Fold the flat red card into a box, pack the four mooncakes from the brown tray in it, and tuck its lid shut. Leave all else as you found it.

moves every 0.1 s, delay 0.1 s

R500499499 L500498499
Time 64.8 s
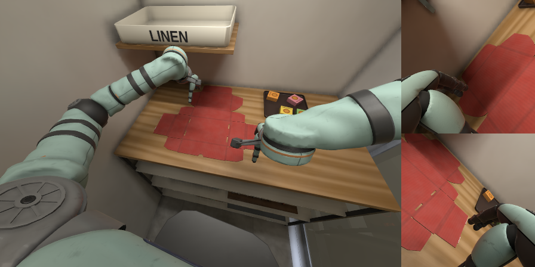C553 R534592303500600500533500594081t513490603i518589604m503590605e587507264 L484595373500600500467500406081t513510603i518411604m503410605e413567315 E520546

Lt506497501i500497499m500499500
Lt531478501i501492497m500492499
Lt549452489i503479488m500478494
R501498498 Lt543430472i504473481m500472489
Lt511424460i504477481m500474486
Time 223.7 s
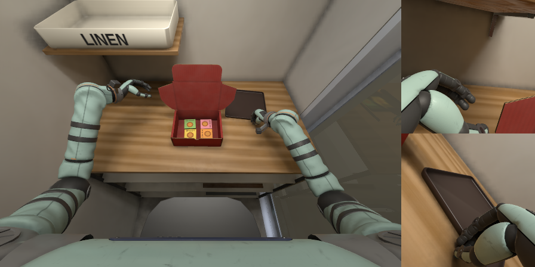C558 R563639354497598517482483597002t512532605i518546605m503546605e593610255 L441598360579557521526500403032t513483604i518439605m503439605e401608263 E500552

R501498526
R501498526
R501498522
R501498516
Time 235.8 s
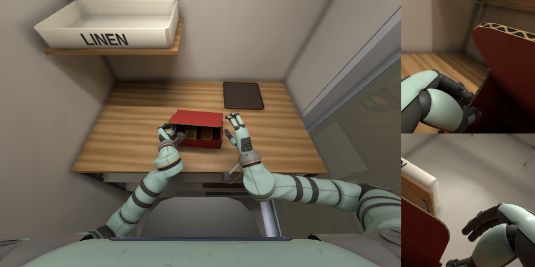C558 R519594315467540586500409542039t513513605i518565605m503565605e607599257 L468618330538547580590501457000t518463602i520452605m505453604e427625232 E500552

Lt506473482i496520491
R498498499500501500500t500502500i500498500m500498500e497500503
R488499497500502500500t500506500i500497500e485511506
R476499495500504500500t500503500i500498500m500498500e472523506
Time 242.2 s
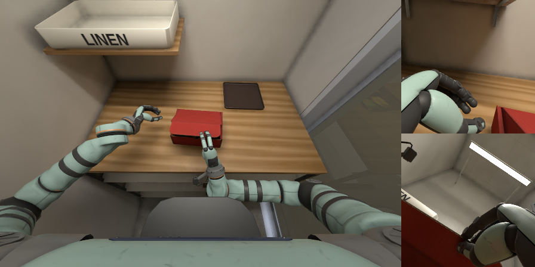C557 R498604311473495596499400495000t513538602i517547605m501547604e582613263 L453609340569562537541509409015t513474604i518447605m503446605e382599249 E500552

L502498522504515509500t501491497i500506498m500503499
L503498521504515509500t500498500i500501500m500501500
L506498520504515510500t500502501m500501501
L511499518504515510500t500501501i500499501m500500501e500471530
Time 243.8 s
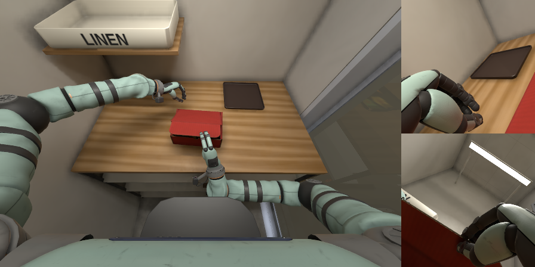C558 R498604310473495596499400495000t513538602i517547604m504547604e582613262 L476613365540591502441528424004t513468604i518453605m504451605e396560294 E500552

L524502496504515510500t501493498i500504498m500503499
Rm497490495 L523503496505515510500t500499500i500500499m500501500
L523502497505515509500t500500501i500502501m500502501
L523502497504515509500t499499501m500503501
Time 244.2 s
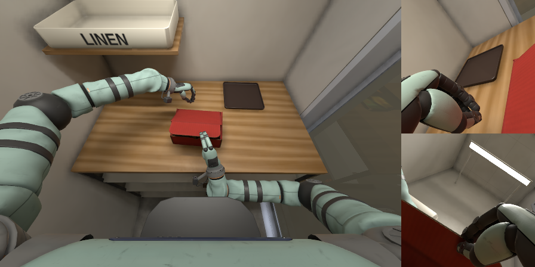C558 R498604310473495596500400495000t513538602i517547604m505547604e582613262 L486615364527596500422522442000t513466604i518455604m504453605e405562299 E500552

Rt502526484m500488493 L522503496504515509500t500497500i500504500m500505500
L520507496504513508500t500496499i500504498m500502499
Rt503526484m503487493 L517512495503510506500t501485494i499511495m500505497
Rm504487492 L512518493t502482492i499513494m500505497
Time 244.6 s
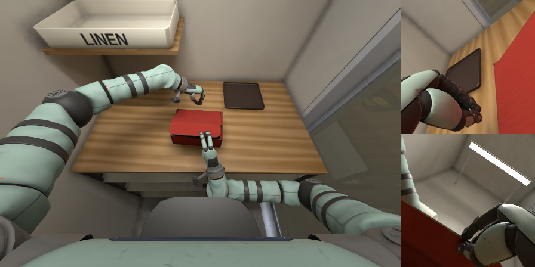C558 R498604310473495596500400495000t512538602i517547604m500546604e582613262 L495618363515599501409514461000t513465604i518457605m504457605e416563303 E500552

L507523492501501501500t501491497i499507498m500502499
L505520492t501499500i498502500m500500501
R500499499 L504514492
L503507494
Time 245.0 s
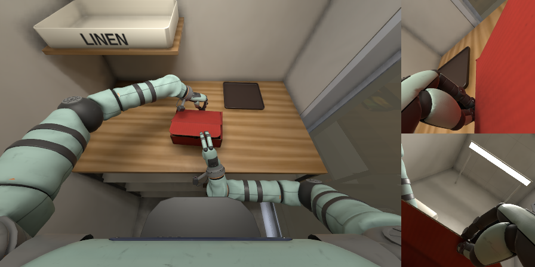C558 R498604310473495596499400495000t513538602i517547604m502546604e582613262 L498626360513599502408513464000t510461603i518458605m503457605e420568302 E500552

L501505495t504488495i499510496m501506497
Lt506478489i498517491m501510494
Lt507475486i497519490m501512494
R500499502 Lt505484493i498512494m501509496
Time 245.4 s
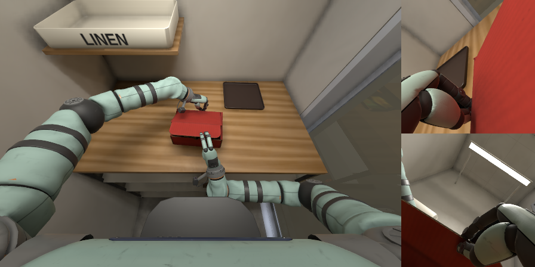C558 R498604310473495596499400495000t513538602i517547604m502546604e582613262 L498628360513599502408513464000t510458602i518461604m503456606e420569302 E500552

R500498505 Lt507474484i497518489m501513493
R500498509499500500500
R499500511497500500500 Lt506477487i498516491m500513493
R499503512496501500500 Lt506477486
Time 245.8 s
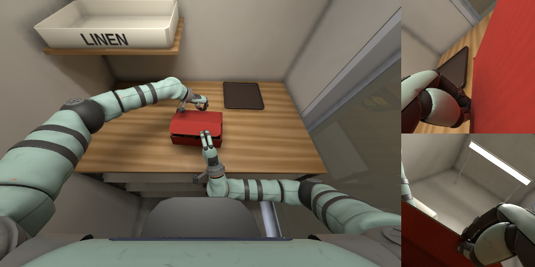C558 R498604312473496596500400495000t513538602i517547604m502547604e582613263 L498628360513599502408513463000t510457602i518462604m505456606e420570303 E500552

R500506511495501500500
R500507508494500500500t503528483i499477487
R499505505495500500500t504530481i499480488m502487493
Rt504532480i499482489
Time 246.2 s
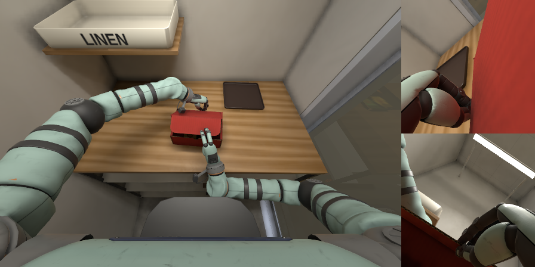C558 R498606314474502597500400502000t511534603i517543603m502548603e582613262 L498628360513599502408513463000t511457602i518462604m506455607e420570302 E500552

hold
Rt505532480i499481489m499488495
hold
R499502503497500500500t503525486i499485492m499491496
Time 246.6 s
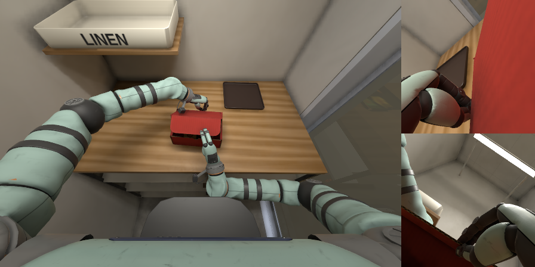C558 R498606314474502597500400502000t511535603i517544603m505548604e582613262 L498628360513599502408513464000t511457602i518462604m506455607e420570303 E500552

R499504504491500501500t501509497i500495498m501496499
R498507505483500501500t501500500i501500500m502499499e500500498
R496508506480500501500t501500500i500501500m501500500
R495508506480500501500m500498500
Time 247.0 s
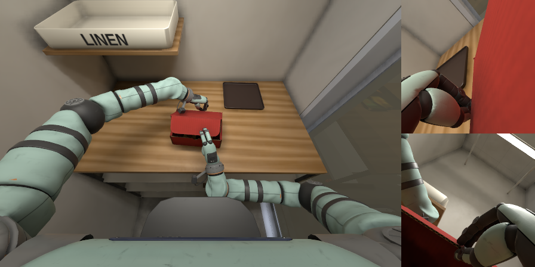C558 R497608315474516595501401517007t511529605i518545603m505551604e581614262 L498628360513599502408513464000t511457602i518463604m506455606e420570303 E500552

R495506505480500502500t501505498m500498500 Lt505478487i498514492m498513493
R495504505480499502500t502505498i500503500m501499500
R495502505481499502500t502497498i500510501m500505500e497502500 Lt506477486i498515491
R496500504482500502500t502493499i500510502m500508501e495502501 Lt506476485i498516491m497514492
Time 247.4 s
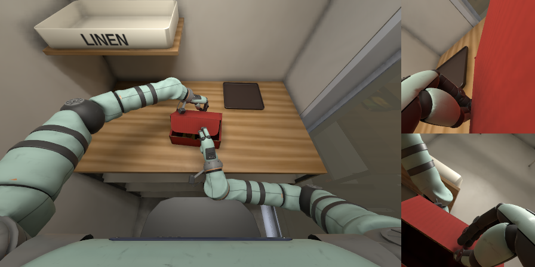C558 R496612317473542587504410544007t511530604i517547603m506552604e581615259 L498628359513599502408513464000t511457602i517463604m508454607e420570302 E500552

R496499503483500501500t501492501i500508502m499510502e493502500
R496498503484500501500i500504501m499510502 Lt506477486i498515491
R497498502490500501500m498509502 Lt506484492i499510495m502511494
Rm497508502 Lt505486494i499508496m503509496
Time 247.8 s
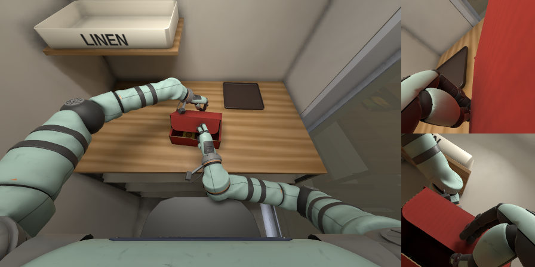C558 R494612318472561574505424564024t512521604i518556605m505560604e578616258 L498628359513599502408513464000t510457602i517464603m501456606e420570302 E500552

Ri500501500m497506502 Lt506483491i499510495m502510495
Lt505485492i499509495
Rm498504502 L500499498t504491496i499505498m500509496
hold
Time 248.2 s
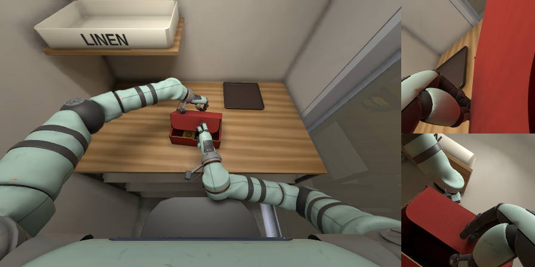C558 R494612318472562573505425565026t512521605i518557605m502563605e578616258 L498628359513599502408513464000t510457602i517463603m503455606e420570302 E500552

Rm499503502 Lt505485493i499509496m501510495
Rm500502502 Lt505491497i500506498m501508496
Lt505494498i500503498m501507496
Rm500501501 L498493499t504499500i500500499m502505498
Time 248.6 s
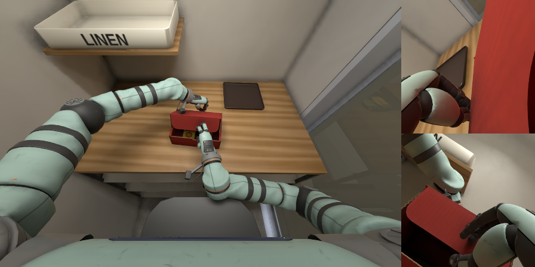C558 R494612318472562574505425565027t512521605i518557605m502563606e578616258 L498628359513599502408513464000t509458603i517462604m502456607e420570302 E500552

Rm501501500 L496484500t504498499
L496479498t504497499i500502499
Rm501501500 L496479494t504496499m501505497e490484502
Rm500501500 L496481489t504493497i500504498m501506496
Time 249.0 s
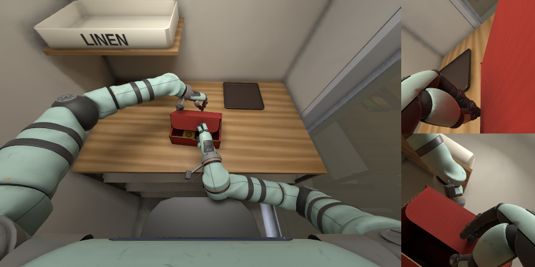C558 R494612318472562574505424565026t512521605i518557605m503562606e578616258 L497622359513599502408513464000t510459603i517462604m503456607e418567303 E500552

Rm500500501 L497483485t504495498i500502499m500506497
L498484483t503498500i499500500m500505498
Rm500499500 L498486483t504493498i499503499m500506497
L498486483t503497500i499500500m501504498
